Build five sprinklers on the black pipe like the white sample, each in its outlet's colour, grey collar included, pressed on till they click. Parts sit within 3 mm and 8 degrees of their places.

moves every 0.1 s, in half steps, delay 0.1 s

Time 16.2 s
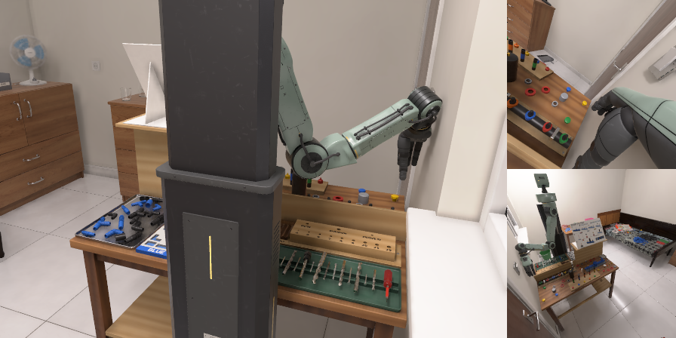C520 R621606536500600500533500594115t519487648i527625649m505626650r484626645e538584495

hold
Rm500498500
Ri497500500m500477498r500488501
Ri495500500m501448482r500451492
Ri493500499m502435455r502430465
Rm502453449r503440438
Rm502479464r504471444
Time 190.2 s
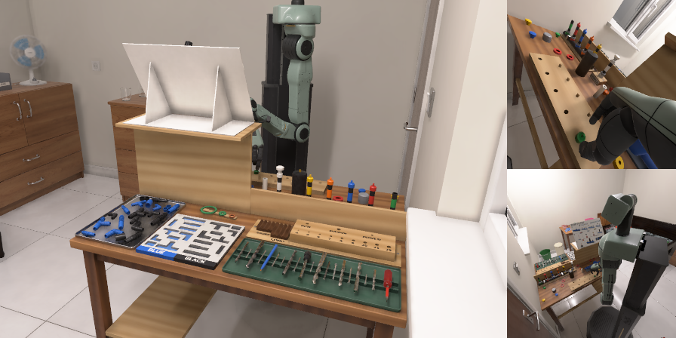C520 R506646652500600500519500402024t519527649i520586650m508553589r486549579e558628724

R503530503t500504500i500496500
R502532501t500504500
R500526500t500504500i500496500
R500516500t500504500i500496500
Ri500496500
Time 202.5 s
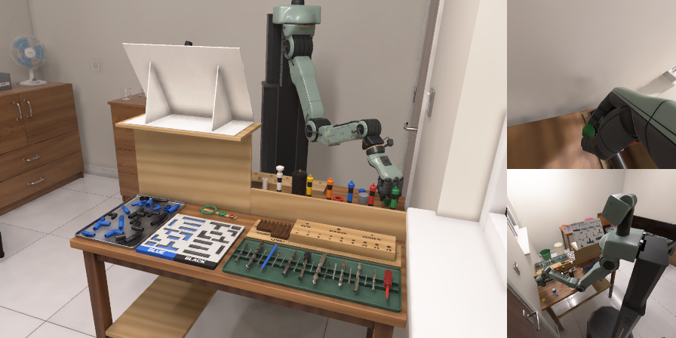C520 R623642564500600499537499407010t520537648i521578649m508553582r486549573e575610667

R492416486
R487406477500502500500m500500496r500501497
R488406464
R493416452m500501497r500501497
R501448439501500502500
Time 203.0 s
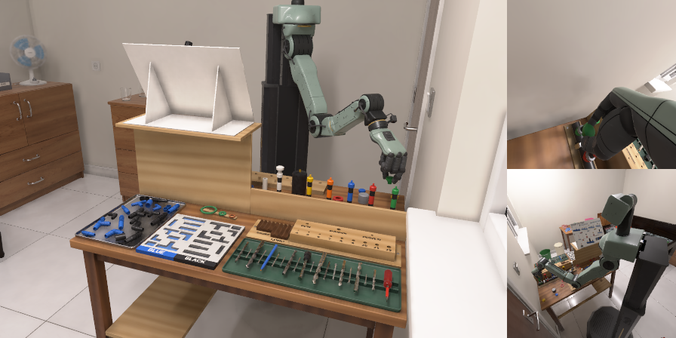C520 R620620558500600499536499407010t520537648i521578649m508553578r486550570e577604658

R506480434
R505504451m500501499r500501499
R502514472
R502512491
hold
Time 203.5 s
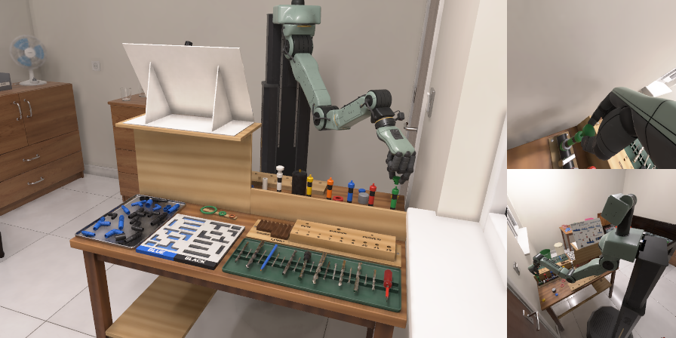C520 R621617545499600500536500407011t520537648i521578649m508554576r486551567e579592647

hold
hold
R500506500
R500510500499502502500
R500514500
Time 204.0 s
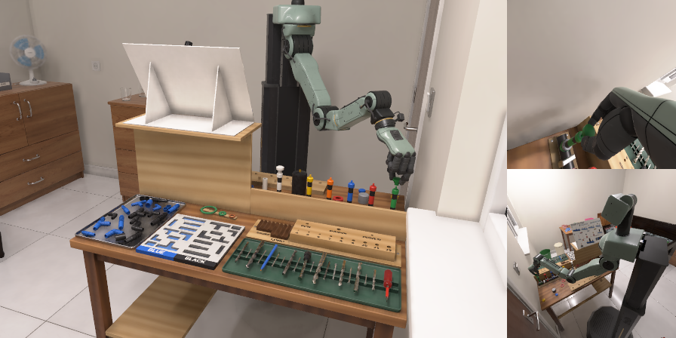C520 R621618545498600499535500406011t520537648i521578649m508554576r486551567e579593647

R500516500500500500500
R500514500
R500508500
hold
hold
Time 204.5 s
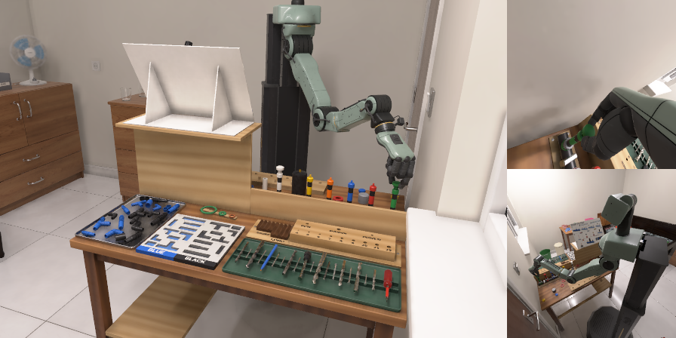C520 R621621545498600499535500406011t520537648i521578649m508554576r486551567e579594648

R500504500t502514496i501487497m500499501r500500501
R500508500t503527490i504474491m500499502r500500502
R499514502t505539482i507462483r500500501
R499524502t505539482i507461482m500501500
R499536502r500500499
